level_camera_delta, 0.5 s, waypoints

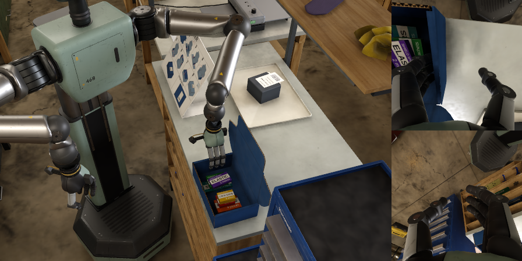R -374 1045 715, 0 100 1, 22 -1 98, 37, tips 0 -28 145, 23 26 146, 0 26 147, -23 27 147. L 57 1167 1003, -1 100 -1, -29 1 96, 88, tips 0 54 145, 23 -53 147, 0 -52 147, -23 -52 147. Base. Camera 1225, 0 72 70, 100 1 0

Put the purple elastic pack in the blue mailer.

R500500500500500500499t500500500i500501500m500500500r500500500 L489496545501501500501t500500500i500500500m500501500r500500500 B500500500
